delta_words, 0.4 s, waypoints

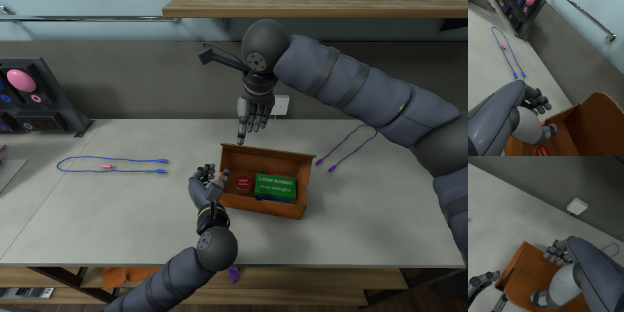R 24 320 399, -15 96 -23, 19 26 95, 65, tips 15 7 125, 21 87 125, 4 87 125, -12 87 122, -28 89 109. L -42 418 358, 42 24 87, 91 -9 -41, 26, tips 15 -26 125, 21 -67 126, 4 -67 125, -13 -68 121, -27 -70 110. Base. Head 10 45. Camera 564, 0 71 70, 100 0 0

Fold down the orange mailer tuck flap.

R right 0 tipnear 1 open 1t500500500i500500500m500500500r500500500l500501500 L left 47 tipaway 0 open 4t500503500i500496500m500496500r500497500l500496500 B500500500
